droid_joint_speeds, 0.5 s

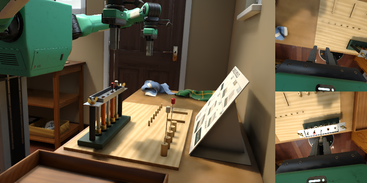R joints 110 31 -89 117 -70 93 -94, 449 -72 341, 1 -1 -100, 0 -100 1, 13. L joints 113 67 -101 119 -77 94 -128, 482 334 293, 0 0 -100, 1 -100 0, 27. Torso joints 644. Base. Camera 778 -922 387, -26 94 -22, 96 28 4

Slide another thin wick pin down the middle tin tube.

[-0.01, 0.00, 0.00, 0.06, -0.01, -0.02, 0.05, 1.00, 0.00, 0.00, 0.00, 0.00, 0.00, 0.00, 0.00, 0.76, 0.000, 0.000, 0.000, 0.000]
